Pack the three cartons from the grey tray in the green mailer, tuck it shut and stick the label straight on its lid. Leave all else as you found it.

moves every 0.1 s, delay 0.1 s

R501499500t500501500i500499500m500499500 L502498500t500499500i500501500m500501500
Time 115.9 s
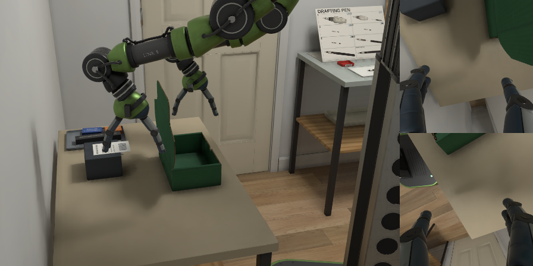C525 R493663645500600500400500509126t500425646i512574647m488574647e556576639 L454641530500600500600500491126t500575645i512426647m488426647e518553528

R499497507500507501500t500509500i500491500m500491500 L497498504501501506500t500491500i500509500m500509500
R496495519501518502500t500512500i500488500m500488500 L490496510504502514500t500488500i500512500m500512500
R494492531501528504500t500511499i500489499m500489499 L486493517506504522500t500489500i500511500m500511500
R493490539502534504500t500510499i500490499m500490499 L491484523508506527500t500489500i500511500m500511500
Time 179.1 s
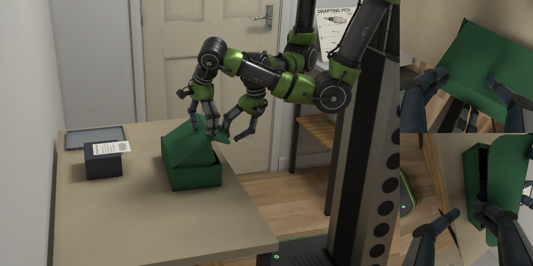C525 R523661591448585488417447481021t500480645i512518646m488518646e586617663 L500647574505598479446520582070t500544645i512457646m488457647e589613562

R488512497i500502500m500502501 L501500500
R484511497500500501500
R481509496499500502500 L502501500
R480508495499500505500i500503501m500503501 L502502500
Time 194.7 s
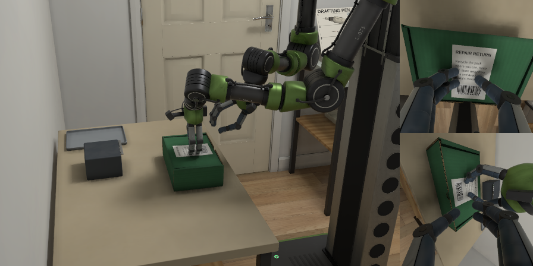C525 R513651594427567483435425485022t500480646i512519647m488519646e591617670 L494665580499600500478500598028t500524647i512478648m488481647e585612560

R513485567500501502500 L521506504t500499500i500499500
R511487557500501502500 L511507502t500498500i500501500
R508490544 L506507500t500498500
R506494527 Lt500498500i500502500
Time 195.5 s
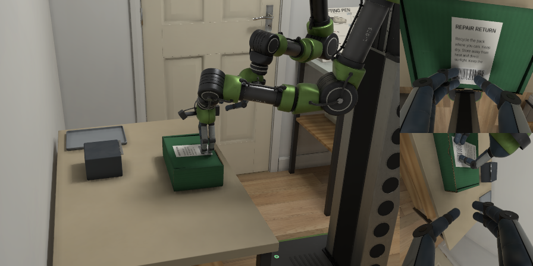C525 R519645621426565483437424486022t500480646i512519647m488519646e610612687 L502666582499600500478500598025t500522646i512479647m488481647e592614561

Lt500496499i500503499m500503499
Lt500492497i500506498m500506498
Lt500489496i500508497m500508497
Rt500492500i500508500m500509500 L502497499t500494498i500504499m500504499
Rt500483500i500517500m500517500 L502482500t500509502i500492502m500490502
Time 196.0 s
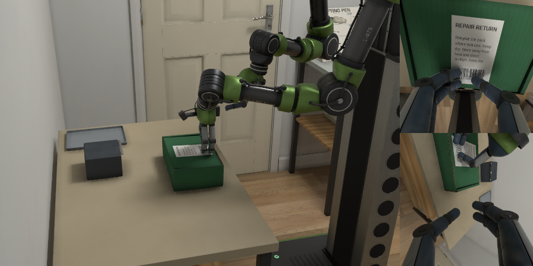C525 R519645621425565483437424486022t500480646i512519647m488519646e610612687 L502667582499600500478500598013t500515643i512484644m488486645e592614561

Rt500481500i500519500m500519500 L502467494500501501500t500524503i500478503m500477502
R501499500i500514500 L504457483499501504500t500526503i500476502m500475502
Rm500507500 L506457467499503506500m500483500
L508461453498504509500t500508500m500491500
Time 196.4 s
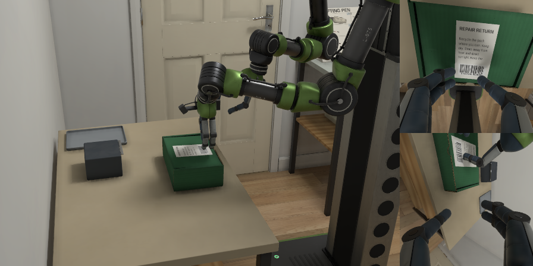C525 R518645621425565483437424486061t500461646i512538647m488538647e610612687 L502657580497600499479500598054t500536646i512465647m488466647e594614560

L509465444497505510500
L510468439496505511500
L509472444497504510500
L508477454497504509500
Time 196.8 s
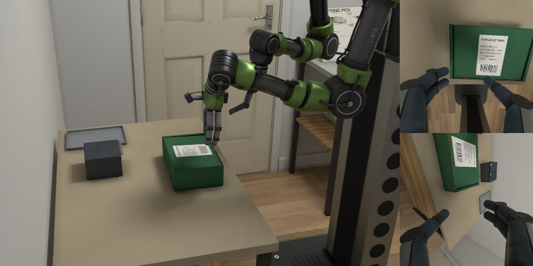C525 R519645621425565483437424486063t500459646i512540647m488539647e610612687 L505646562486599497484501599064t500541646i512460647m488460647e598615557

L506484468
hold
hold
hold
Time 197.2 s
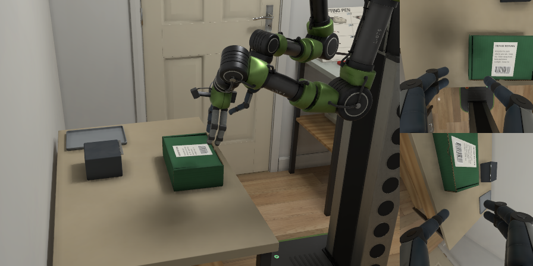C525 R519645621425565483437424486063t500459646i512540647m488539647e610612687 L506641552480598496487502599064t500541646i512460647m488460647e599615555

hold
hold
L501499500500500501500
hold
hold
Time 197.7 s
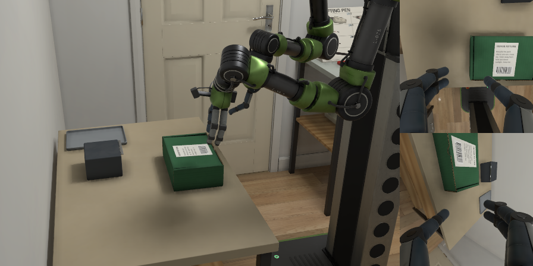C525 R519645621425565483437424486063t500459646i512540647m488539647e610612687 L506641552479598495487502599064t500541646i512460647m488460647e599615555

hold
hold
hold
hold
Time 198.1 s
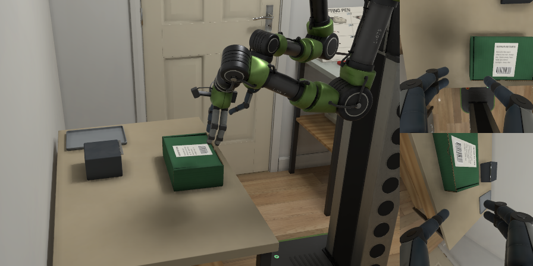C525 R519645621425565483437424486063t500459646i512540647m488539647e610612687 L506641552479598495487502599064t500541646i512460647m488460647e599616555

hold
hold
hold
hold
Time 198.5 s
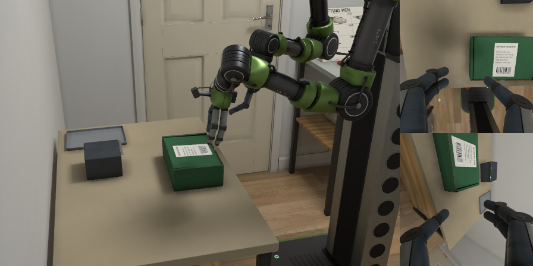C525 R519645621425565483437424486063t500459646i512540647m488539647e610612687 L506641552479598495487502599064t500541646i512460647m488460647e599616555

done
